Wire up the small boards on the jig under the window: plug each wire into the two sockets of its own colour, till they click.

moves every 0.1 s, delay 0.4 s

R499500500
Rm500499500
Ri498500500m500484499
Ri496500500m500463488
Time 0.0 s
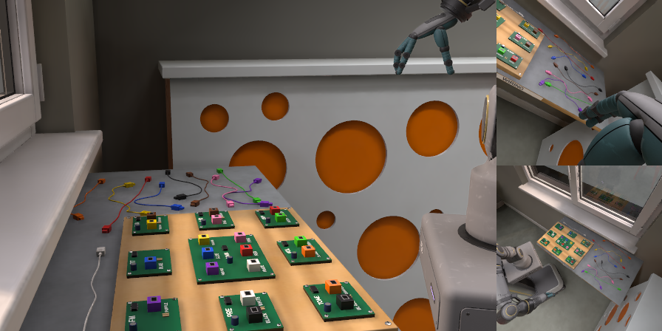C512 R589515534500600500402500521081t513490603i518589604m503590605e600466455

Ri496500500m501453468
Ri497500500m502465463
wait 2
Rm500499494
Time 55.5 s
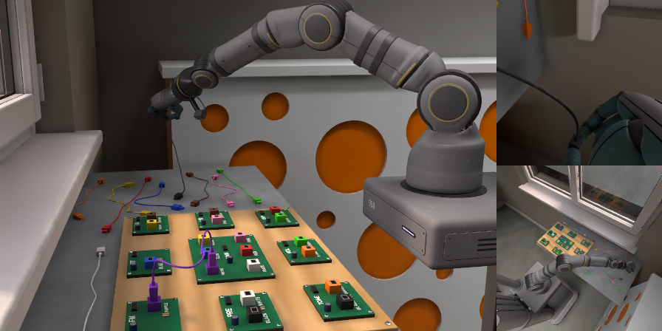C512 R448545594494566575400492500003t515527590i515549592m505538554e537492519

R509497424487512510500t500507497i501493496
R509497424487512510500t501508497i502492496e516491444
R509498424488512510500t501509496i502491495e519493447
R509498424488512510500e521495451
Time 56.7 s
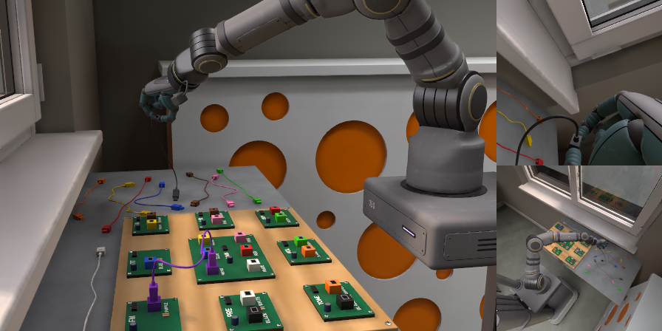C512 R455539527492589546414470542003t514528590i516549592m505537553e551479471

R509499424487512510500m500500501
R509499424487511510500
R509500424487511509500
R509500424487511509500
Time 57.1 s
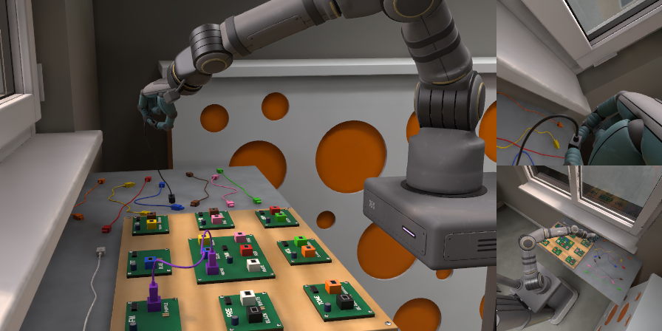C512 R458539504487593535423468556003t515527590i516549592m505537553e559480461

R509500425487511509500
R509500425487511510500
R509500425487511510500
R510500424487511510500
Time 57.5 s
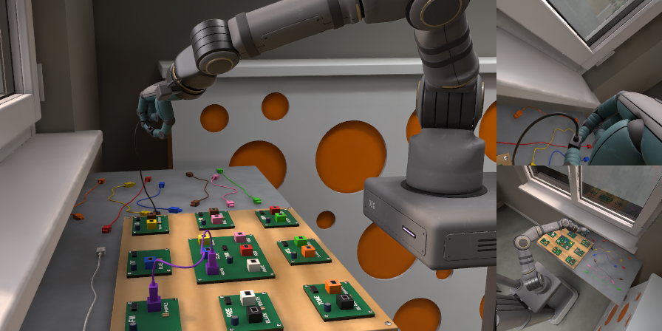C512 R460539480481595524434469568003t515527590i515549592m505538553e564483454

R510501424487511510500
R513502425487511510500
R517504426487511509500
R524506429487511509500
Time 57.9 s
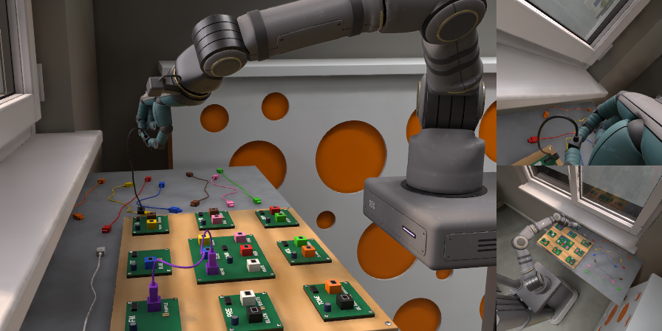C512 R463539457473595514446473579003t515527590i515549592m505538553e568488448

R531509432487511509500
R539513437487512510500
R547516442487511510500
R553520449487511510500
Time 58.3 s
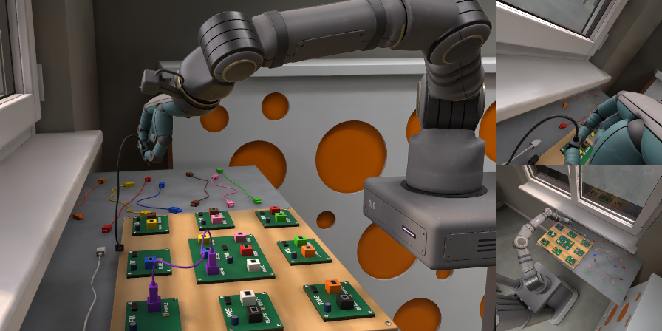C512 R467540434464593505458479588003t515527590i515549592m505538553e568495443

R558522455488511509500
R558528459489510508500
R556535464491509507500
R546544470493506505500
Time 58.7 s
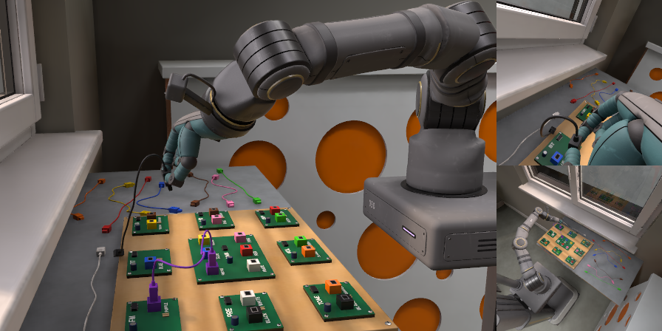C512 R478543414455589498471488595003t515527590i515549592m505538553e571501439

R536549478
R523548486498502501500
R513542493
R506533497
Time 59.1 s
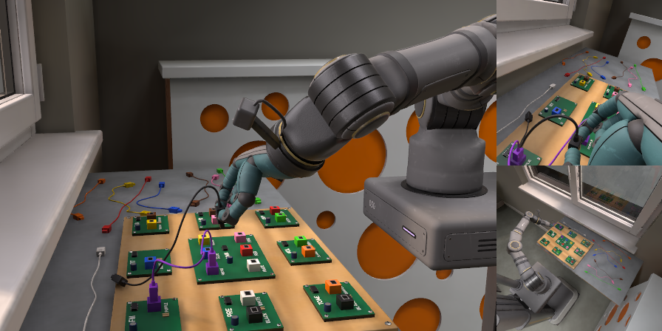C512 R495552401447584493481496598003t515527590i515549592m505538553e581505435

R502524500
R500514500
hold
hold
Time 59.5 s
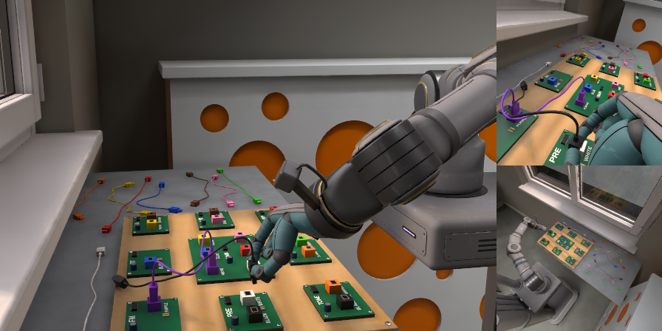C512 R502566396445583492484498599003t515527590i515549592m505538553e585512433

R499501501
hold
hold
hold
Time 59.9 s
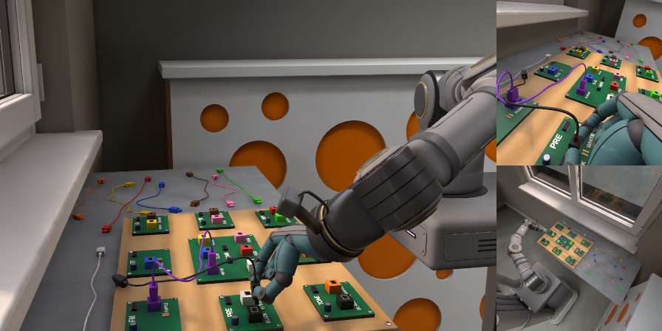C512 R503571396445583492484498599003t515527590i515549592m505538553e584515432

hold
R499499502
hold
hold
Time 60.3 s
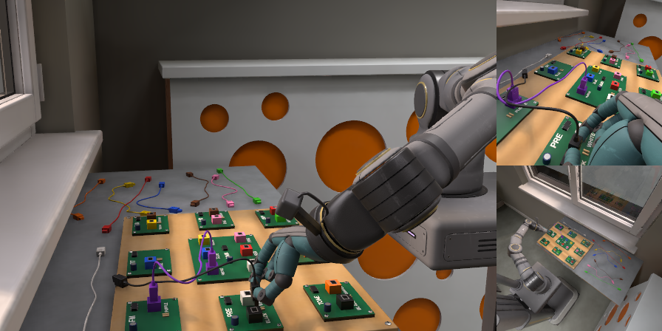C512 R503571396445583492484498599003t515527590i515549592m505538553e584515432

Rt500504498
hold
hold
R500501501500499501500
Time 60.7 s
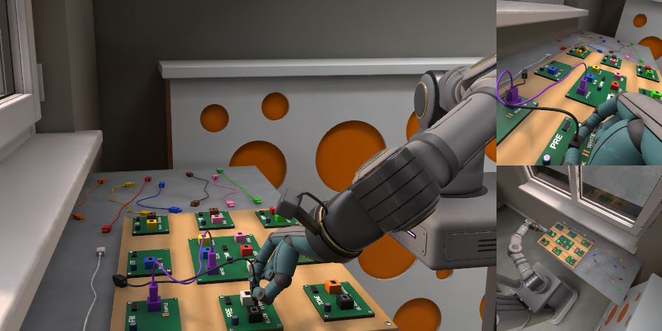C512 R503571396445583492484498599003t515527590i515549592m505538553e584515432

R500502501500498503500
R500503501500498504500
R499503501500498504500
R499503501500498503500
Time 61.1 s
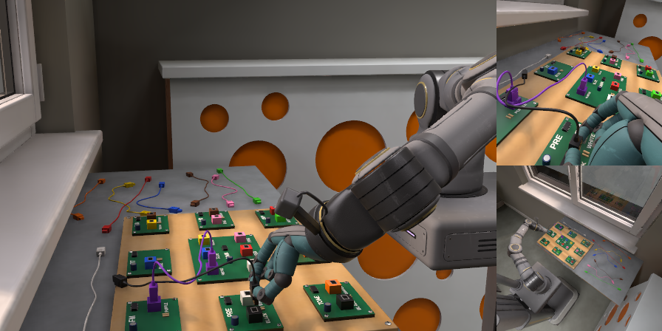C512 R503571397445583492484498599003t515527590i515549592m505538553e584515432

R499503501
R500503501
R499503500
hold
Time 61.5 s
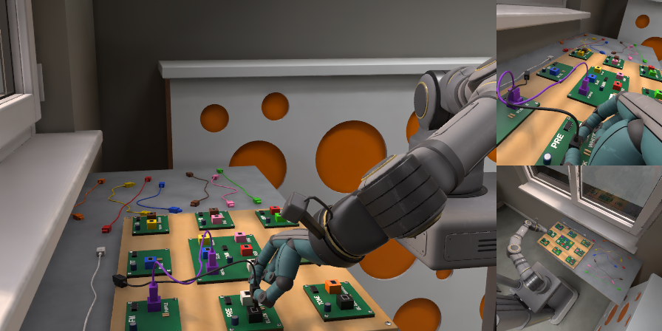C512 R502572396442581491482498598003t515527590i515549592m505538553e586515432

hold
R500501501
hold
hold
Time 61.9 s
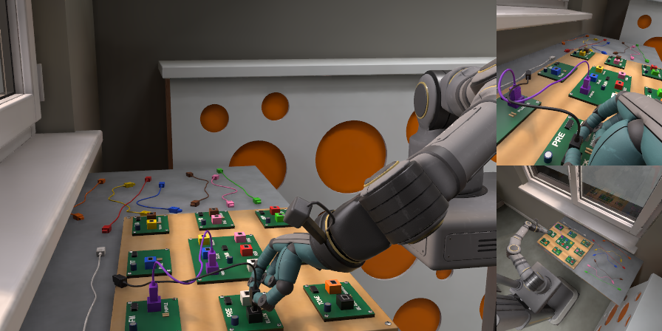C512 R502573396441581491481497598003t515527590i515549592m505538553e587516432

hold
Rt500505498i501495497
R499501501t500508496i502492495
R499502501501499500500t500509496i502491495
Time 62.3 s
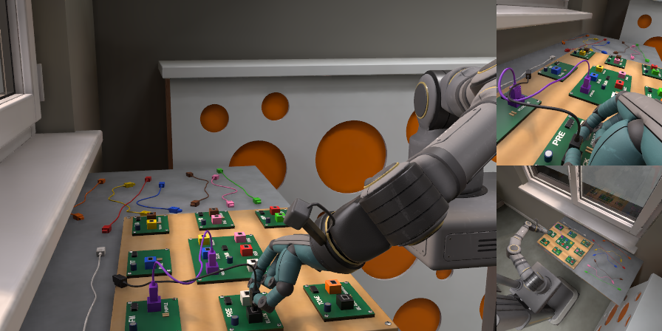C512 R502573396441581491481497598003t515527590i515549592m505538553e587516432

R499503501502497500500
R499504501503496501500t501510496i501490495
R499505501503495501500t501512495i501488493m500500499
R499506501503496501500t501514493i500487492
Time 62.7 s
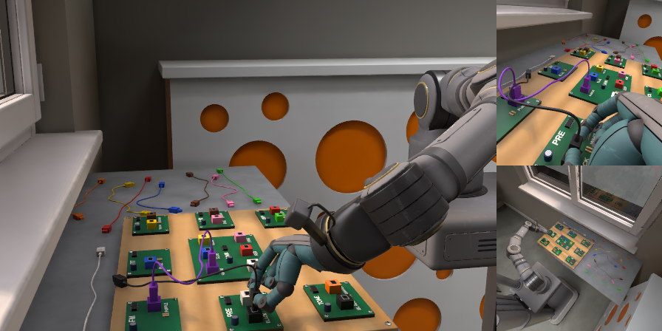C512 R503573396442581491481497598003t514527590i516549592m505538553e587516432

R498507501503496500500t501516492i501485490
R499507501t501518490i503483489
R499508501t502520488i503482487
R499509501
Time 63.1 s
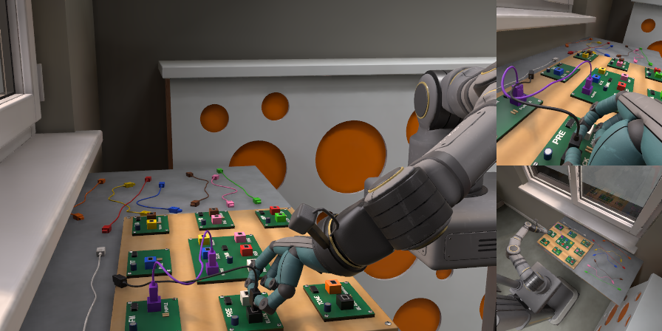C512 R503573396441580490477495597003t515527590i516548592m505538553e588516432

R499508501
R499509501
R499510501
R499511501
